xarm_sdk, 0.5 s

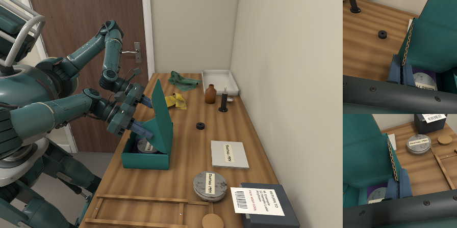R 510 -88 144, 84 -2 -54, -3 -100 -1, 2. L 507 94 143, 84 1 -55, 2 -100 1, 2. Base. Camera 635 -630 539, -8 86 -50, 100 8 -2
right.set_servo_cartesian([509.5, -88.2, 144.1, -179.2, -57.3, -2.4])
right.set_gripper_position(18)
left.set_servo_cartesian([507.0, 94.3, 143.1, 179.3, -56.8, 1.5])
left.set_gripper_position(19)
base.move(0.0, 0.0, 0.0)

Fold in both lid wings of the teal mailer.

right.set_servo_cartesian([485.9, -84.7, 117.7, -171.0, -76.6, -12.9])
right.set_gripper_position(28)
left.set_servo_cartesian([483.3, 93.6, 114.4, 171.6, -75.7, 11.7])
left.set_gripper_position(27)
base.move(-0.2, 0.0, 0.0)
